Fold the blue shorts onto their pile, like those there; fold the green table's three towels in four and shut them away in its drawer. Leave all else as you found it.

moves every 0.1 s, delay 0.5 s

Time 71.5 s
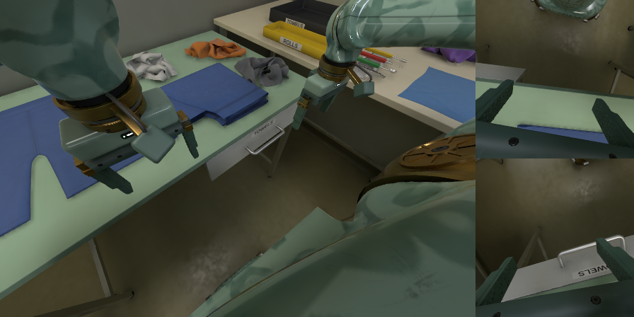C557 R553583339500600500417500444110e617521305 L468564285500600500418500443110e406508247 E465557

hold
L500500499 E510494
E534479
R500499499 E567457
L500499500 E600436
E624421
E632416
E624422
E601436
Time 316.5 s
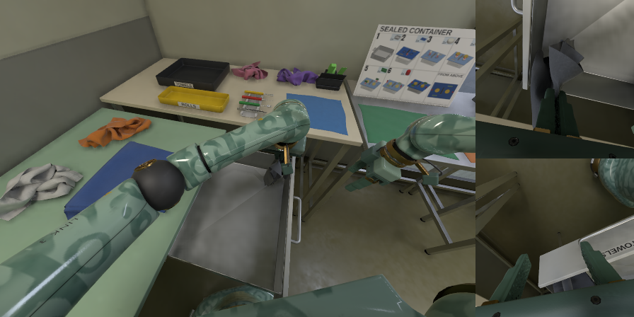C551 R589609319477597513448499414069e633518258 L537606339516593533405506529003e464566289 E490550

L483517504
L481517505
L479517506
L477517506
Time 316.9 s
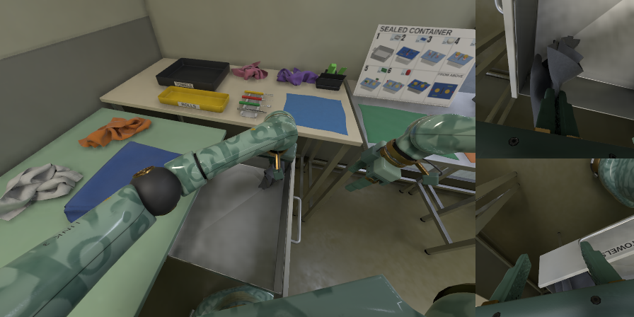C551 R589609319477597513448499414069e633518258 L533615341516593532405506530003e461570288 E490550

L475517507
L475517507
L476517506
L478517506
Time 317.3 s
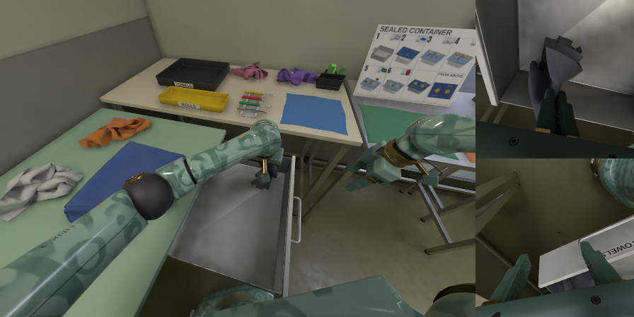C551 R589609319477597513448499414069e633518258 L526622343516593533405506530003e455575288 E490550

L478517506
L478519506
L479519506
L480519506
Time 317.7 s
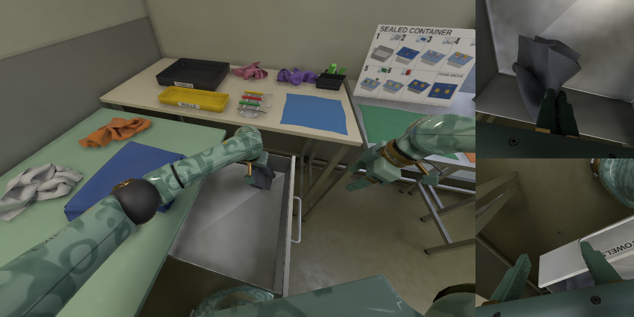C551 R589609319477597513448499414069e633518258 L515630346516593533405506530003e448579287 E490550

L485517504
L489516502
L494513501
L498512500
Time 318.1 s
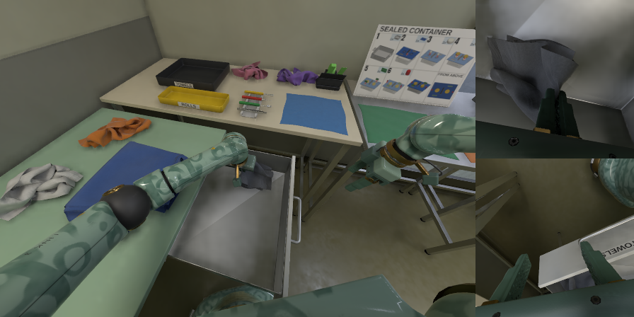C551 R589609319477597513448499414069e633518258 L506638349516593533405506530003e442582285 E490550

L501511499
L501509499
L500508500
L499506500
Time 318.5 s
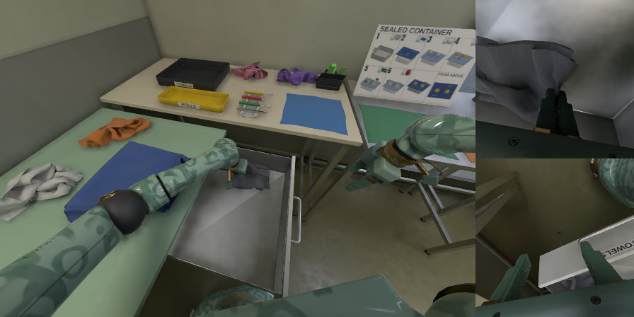C551 R589609319477597513448499414069e633518258 L500645351516593533405506530003e439584283 E490550

L500504499
L500501499
hold
hold
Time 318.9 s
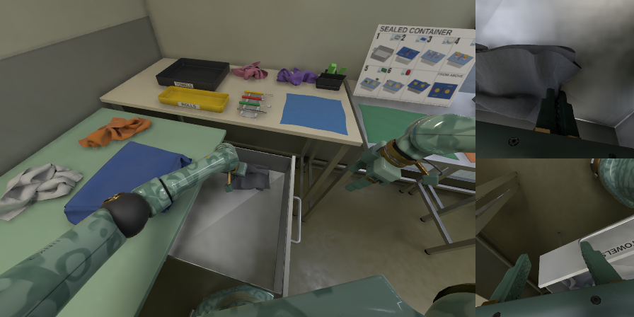C551 R589609319477597513448499414069e633518258 L500650351516593533405506530003e440586282 E490550

hold
L497497494497499504500
L494494489495499508500
L494493488494498509500
L493495489494498509500
L493497491493498509500
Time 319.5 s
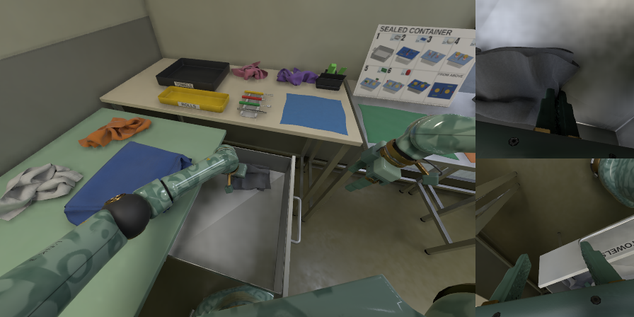C551 R589609319477597513448499414069e633518258 L500651351516593533405506530003e441586282 E490550

L493498492493498510500
L493498495495498510500
L492499497498499510500
L491500497499499510500
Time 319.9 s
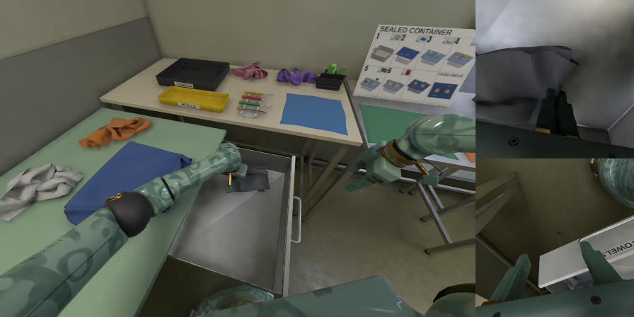C551 R589609319477597513448499414069e633518258 L498650348507596528404499528003e442585283 E490550

L490501498499499511500
L491502499498499511500
L490503500498499510500
L489503501499499510500
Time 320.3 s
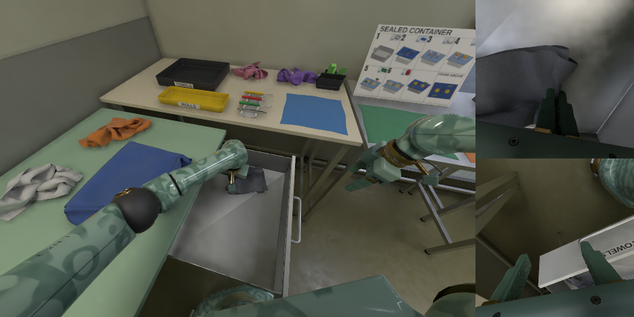C551 R589609319477597513448499414069e632518258 L495649344491598519404487525003e448583284 E490550

L489503502499499510500
L493502501
hold
hold
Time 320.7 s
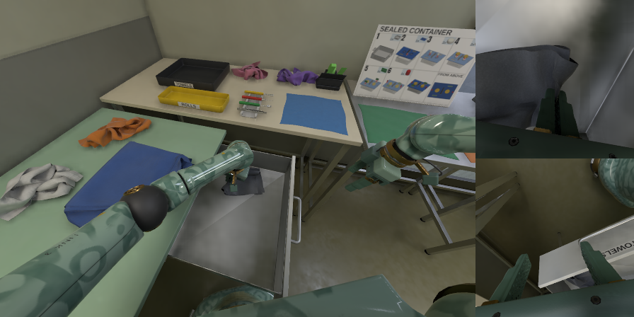C551 R589609319477597513448499414069e633518258 L491650344478596517407474525003e453581284 E490550

L499500500
hold
L500500501
L501501508503500500500
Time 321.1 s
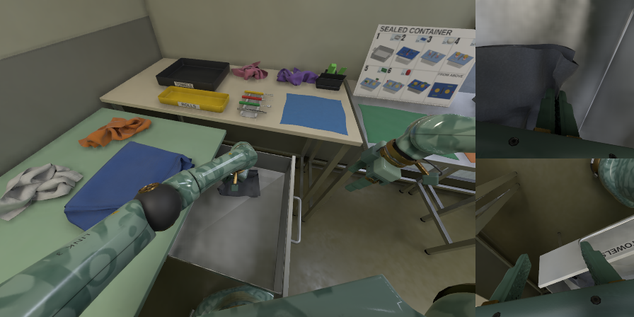C551 R589609319477597513448499414069e632518258 L487651344466593515410463524003e460579284 E490550

L502503515505500499500
L503504516505500499500
L501502514506500499500e516489500
L501501512506500499500e505494500
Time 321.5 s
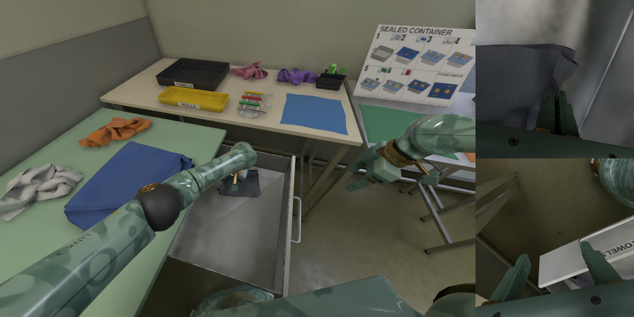C551 R589609319477597513448499414069e632518258 L487651344466593515410463524003e460579284 E490550

L499501509505500499508e499500501
L500501505503500499500e499501500
L499500502502500500511e499500500
L500499500e498500500
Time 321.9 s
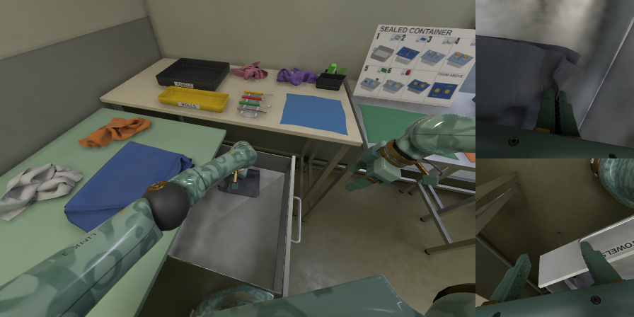C551 R589609319477597513448499414069e633518258 L488653349467592519410463522003e466576283 E490550

L500498500e496500501
L498494500e488500504
L497488499500500500504e480500507
L497482499
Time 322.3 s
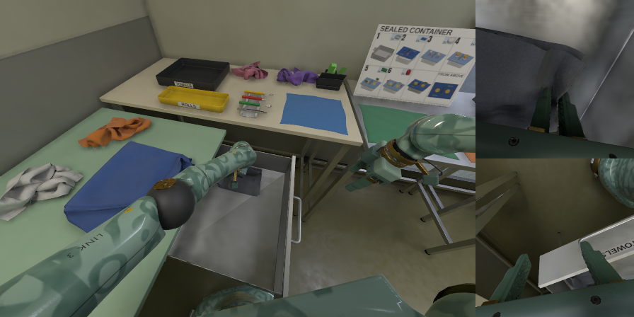C551 R589609319477597513448499414069e633518258 L488653353468591525409463519011e468575283 E490550

L497478498499500499509
L501478497499500497500
L506477495498501495508
L511477492498501494500
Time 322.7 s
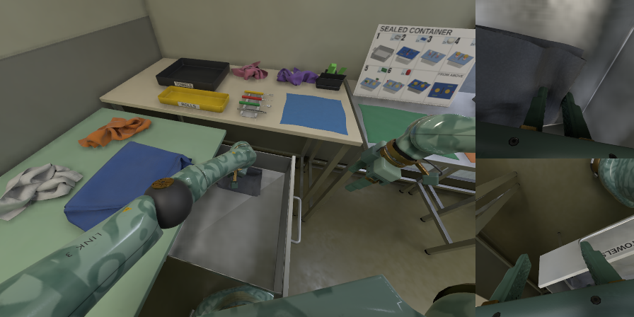C551 R589609319477597513448499414069e632518258 L487652353468591526409462519026e463575285 E490550

L515475490498501493509
L518475487498501493500
L520474486498501493508
L518474485498501494500
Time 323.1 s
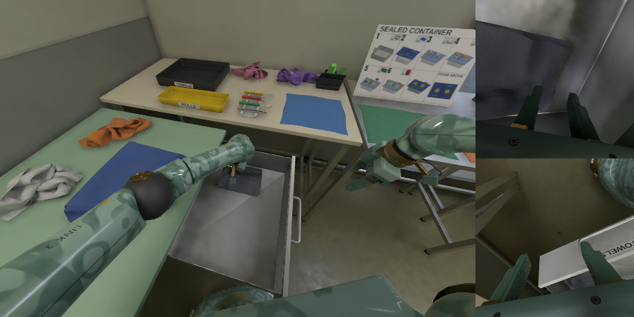C551 R589609319477597513448499414069e633519258 L487644353470592526409464519034e455574288 E490550

L515474485497501493513
L511474482497500493500
L507473479498498493514
L504474474498497493500
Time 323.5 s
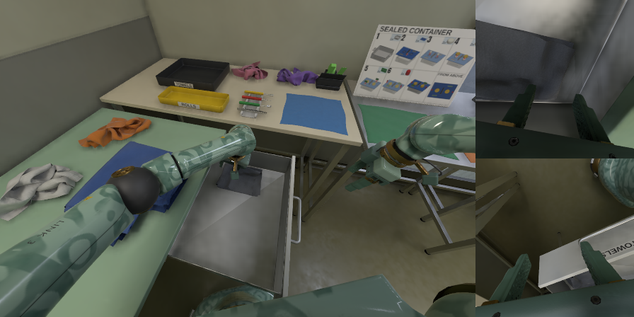C551 R589609319477597513448499414069e633519258 L494632348481595524406475522060e448572290 E490550

L502474469498497492513
L500473465498497492500
L498474464497497493500
L498484476
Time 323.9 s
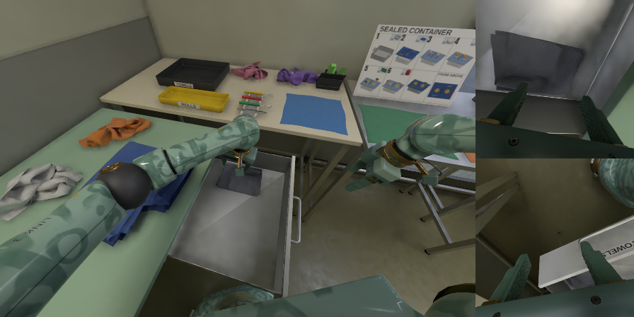C551 R589609319477597513448499414069e633519258 L500621341491597521404486523085e442570291 E490550

hold
L500500499499500500500
hold
R500496500 L499497499
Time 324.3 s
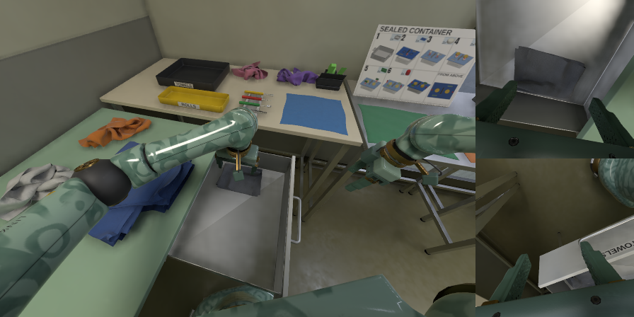C551 R589609319477596513448499414069e633519258 L500609328501598519402497520099e432567292 E490550

R498481506 L494485501
R496464512 L488471502
R494458515 L484465503
R493460515 L484466503
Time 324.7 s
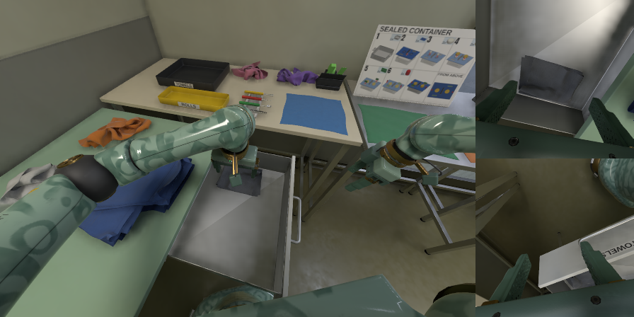C551 R589609319477597513448499414069e632519258 L500606324503598517402499519099e430566292 E490550

R493466516 L484470504
R494471517500501500503 L484474505
R493477517500508500500 L483478505501503499500
R493480518501515500503 L483481505502507499497
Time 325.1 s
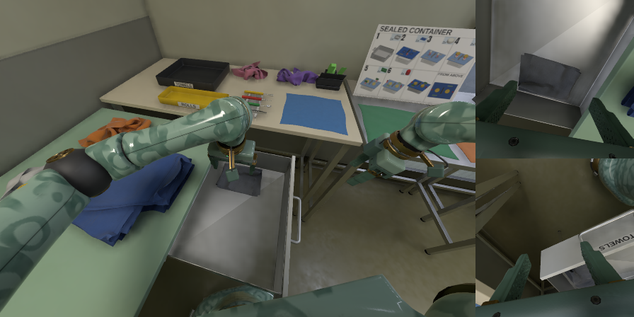C551 R588599323477597513448500414069e631513258 L496598324503598517402499519099e426558294 E490550

R492482518501518501500 L482482506502508499500e485499496
R493484518501518501503e482477510 L483483506502508499500
R493485519501518500500e480476511 L483484508502508499500
R492485519501518500503 L483484509503508499497
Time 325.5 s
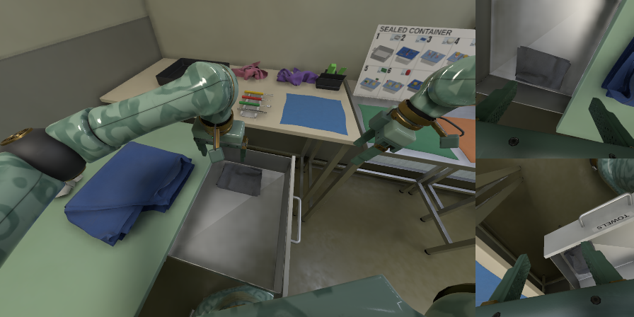C551 R586586329478597513448499415072e629510260 L490587326503598517402499519099e422551294 E490550

R491486519501519500500 L483485509503508499500
R492487520502518500500e482486512 L483487510502508499500
R492489521502518500500e485492513 L483488511502508499500
R492491521501518501505e486494513 L483490511503508499500
